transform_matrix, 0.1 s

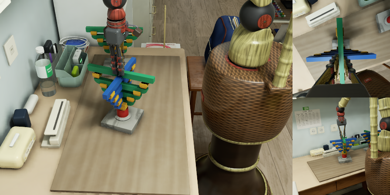R 554 94 277, -1 0 -100, -39 -92 1, 17. Camera 493 1158 955, -3 -79 -61, -100 4 0
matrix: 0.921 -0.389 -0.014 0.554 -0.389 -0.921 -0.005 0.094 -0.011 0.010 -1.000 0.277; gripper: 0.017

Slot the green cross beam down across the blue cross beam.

matrix: 0.921 -0.389 -0.012 0.553 -0.389 -0.921 -0.004 0.094 -0.010 0.009 -1.000 0.271; gripper: 0.000
